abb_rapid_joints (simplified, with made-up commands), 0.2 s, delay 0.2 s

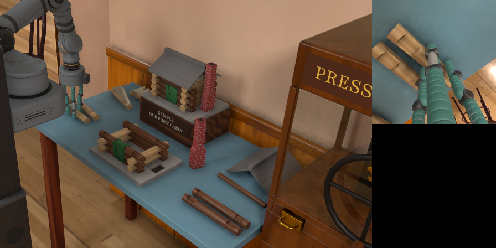R joints -94 77 65 99 -3 18 104, 404 269 21, 0 1 -100, -100 5 0, 39. Torso joints 865. Base. Camera -585 -1221 997, 65 57 -50, 69 -73 7
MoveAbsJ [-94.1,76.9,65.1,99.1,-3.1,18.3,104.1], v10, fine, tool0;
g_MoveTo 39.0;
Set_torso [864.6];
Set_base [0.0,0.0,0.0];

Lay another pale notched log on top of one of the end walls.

MoveAbsJ [-94.2,77.1,63.9,99.9,-3.2,18.8,103.9], v30, fine, tool0;
g_MoveTo 29.0;
Set_base [0.0,0.1,0.0];
